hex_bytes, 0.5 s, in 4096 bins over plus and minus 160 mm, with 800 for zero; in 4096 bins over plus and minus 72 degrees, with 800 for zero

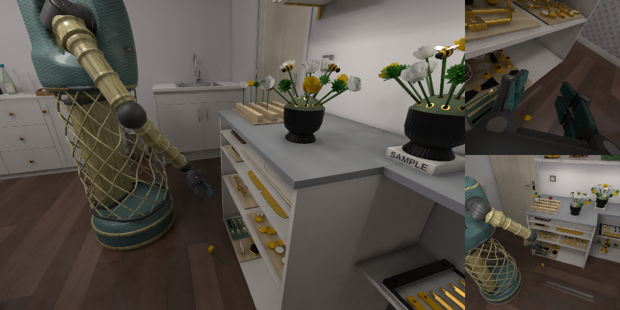R -162 711 1038, 61 58 -54, -67 0 -75, 62. Base. Camera 1146, 0 40 92, 100 1 0

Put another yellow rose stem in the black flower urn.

6D18028D4800800800729800800800
